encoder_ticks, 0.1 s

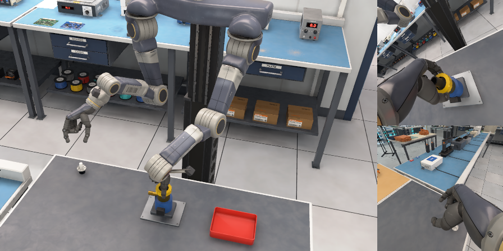R joints -61 12 69 116 -24 -71 62, 503 -266 244, 52 24 -82, 42 -91 0, 31, tips 15 15 124, 15 78 126, 6 44 74, -10 40 66, -22 39 60. L joints -8 51 -5 36 28 -116 -139, 485 84 124, 0 0 -100, 91 42 0, 50, tips 16 -13 124, 24 -78 125, 6 -78 125, -10 -40 63, -21 -39 57. Torso joints 797. Base. Camera 1399 536 1167, -75 -30 -60, -40 92 4
1357,2184,2829,3363,1773,1235,2759,31,15,15,124,15,78,126,6,44,74,-10,40,66,-22,39,60,1953,2623,1988,2458,2362,732,468,50,16,-13,124,24,-78,125,6,-78,125,-10,-40,63,-21,-39,57,797,0,0,2048

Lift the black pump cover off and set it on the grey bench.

1356,2183,2829,3364,1774,1235,2760,31,15,14,124,15,78,126,6,43,75,-11,40,66,-21,39,59,1961,2597,2019,2503,2372,741,541,35,17,-31,122,23,-68,124,6,-67,123,-10,-40,61,-20,-40,55,797,0,0,2048
